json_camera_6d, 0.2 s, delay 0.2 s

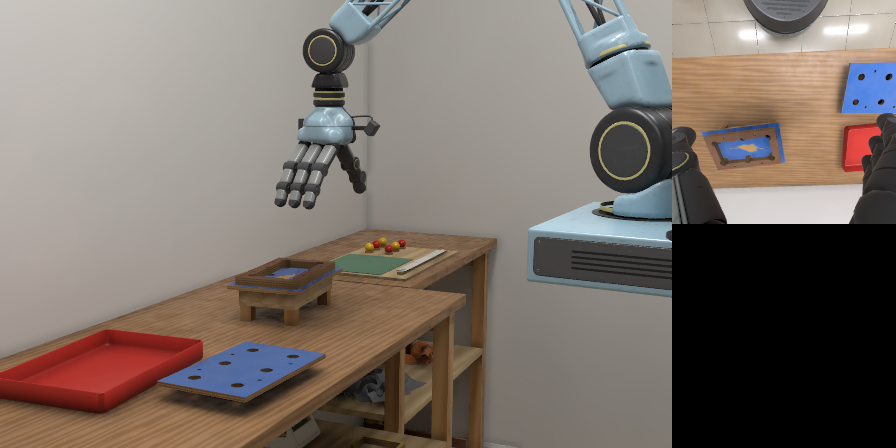R -14 -47 1781, 0 99 15, -51 13 -85, 152, tips 0 -119 156, 30 119 160, 0 119 160, -30 119 160. Camera 495, 0 -99 -15
{"arm": {"position": [-0.014, -0.047, 1.781], "rotation": [0.860, 0.080, -0.503, -0.509, 0.129, -0.851], "gripper": 0.152, "thumb": [0.000, -0.119, 0.156], "index": [0.030, 0.119, 0.160], "middle": [0.000, 0.119, 0.160], "ring": [-0.030, 0.119, 0.160]}}

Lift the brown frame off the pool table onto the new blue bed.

{"arm": {"position": [-0.026, -0.038, 1.822], "rotation": [0.714, 0.108, -0.692, -0.700, 0.107, -0.706], "gripper": 0.152, "thumb": [0.000, -0.104, 0.169], "index": [0.030, 0.103, 0.170], "middle": [0.000, 0.103, 0.170], "ring": [-0.030, 0.103, 0.170]}}
